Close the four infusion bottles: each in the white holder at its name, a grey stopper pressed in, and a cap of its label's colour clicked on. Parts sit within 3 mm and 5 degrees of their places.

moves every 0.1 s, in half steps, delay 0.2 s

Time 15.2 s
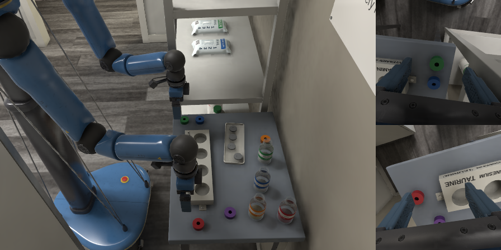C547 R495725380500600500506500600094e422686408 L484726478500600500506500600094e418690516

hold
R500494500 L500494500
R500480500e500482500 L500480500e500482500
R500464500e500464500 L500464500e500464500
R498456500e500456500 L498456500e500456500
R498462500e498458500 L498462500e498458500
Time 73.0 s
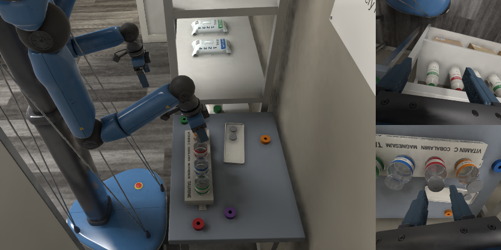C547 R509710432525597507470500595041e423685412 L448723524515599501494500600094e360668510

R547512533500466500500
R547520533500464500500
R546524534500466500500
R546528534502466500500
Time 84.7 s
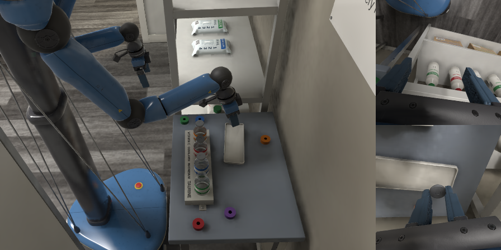C547 R538726461525597506477500597027e450678425 L448723524515599501495500600094e360668510

R463458415498506500500
R461466413498508500500
R460470411500508500500
R458476409500508500500
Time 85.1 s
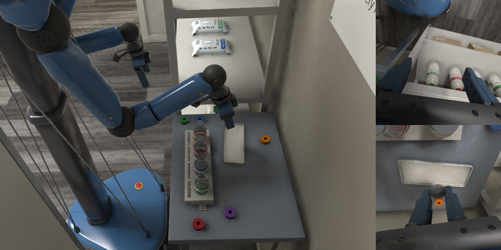C547 R530713443526597505482500598027e441682417 L448723524515599501495500600094e360668509

R458482407498508500500
R458488407498508502500
R460494407500508502500
R459500405500508500500
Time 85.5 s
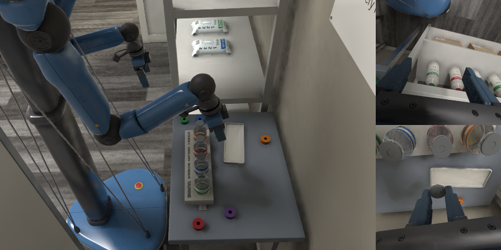C547 R522708425526596503487500599027e434684413 L448723524515599501494500600094e360668509

R458504407498508500500
R461506417498508500500
R467508430498506500500
R478514449498504500500
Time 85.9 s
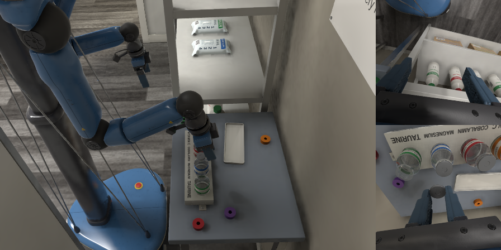C547 R512708403526597502493500600027e424685410 L448723524515599501495500600094e360668509

R487516470
R494510487
hold
hold
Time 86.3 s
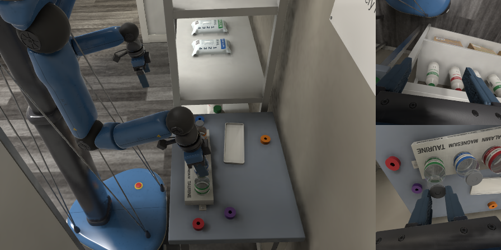C547 R507711393526597501496500600027e421685411 L448723524515599501494500600094e360668510

R500500500
hold
R500504500
R500510500
R500512500
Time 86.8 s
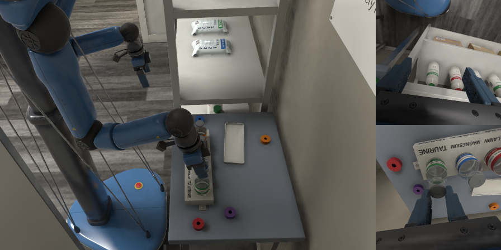C547 R507711393526597501496500600028e420685411 L448723524515599501494500600094e360668510

R500512498
R500512500
R500512500
R500516500500500502500
